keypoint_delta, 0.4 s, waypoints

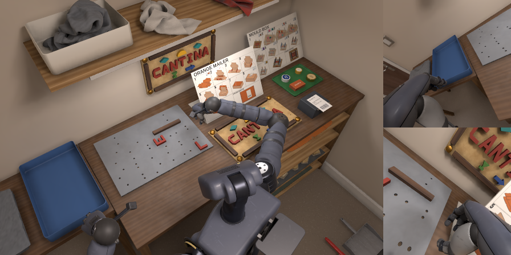R 4 1160 1030, 1 100 -1, -53 1 85, 17, tips 15 25 124, 15 69 125, 7 43 74, -10 41 66, -22 39 60. L -324 993 385, 0 100 0, 74 0 -67, 96, tips 15 12 123, 21 -106 124, 4 -106 125, -13 -107 122, -28 -104 102. Base. Camera 1246, -2 76 65, 100 3 0

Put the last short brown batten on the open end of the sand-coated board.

R338517510497500507501499499t500500500i500500500m500500500r500500500l500500500 L500500500 B500500500
